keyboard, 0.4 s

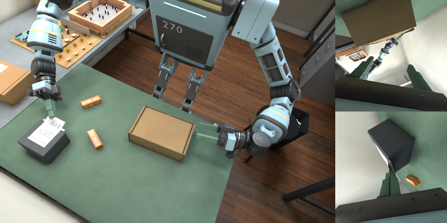R -366 686 427, 35 29 -89, 17 91 37, 0. L 198 631 365, -96 11 27, -28 -53 -80, 86. Base. Camera 777, 10 82 57, 99 -12 0

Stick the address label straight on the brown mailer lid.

R> r10 s1 x1
